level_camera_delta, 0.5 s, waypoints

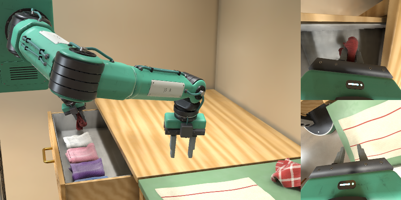R 90 526 1171, -6 99 15, 100 5 8, 40. L -348 766 2109, 32 89 33, 94 -34 1, 20. Base. Camera 846, 0 30 95, 100 0 0

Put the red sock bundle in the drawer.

R500500500500500500500 L529497510500503500498 B500500500
